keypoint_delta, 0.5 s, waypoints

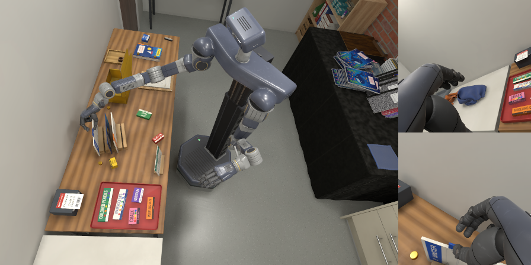R -445 1118 663, 8 87 -48, -97 -5 -24, 18, tips 15 31 124, 24 64 126, 6 64 126, -10 41 66, -21 39 60. L 189 993 358, -51 82 -25, 74 57 36, 96, tips 15 12 123, 21 -106 124, 4 -106 125, -13 -107 122, -28 -104 102. Base. Camera 1322, 12 85 52, 99 -14 0

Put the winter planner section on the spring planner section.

R500545501494500497503500500t500500500i500500500m500500500l501500500 L500500500 B500500500
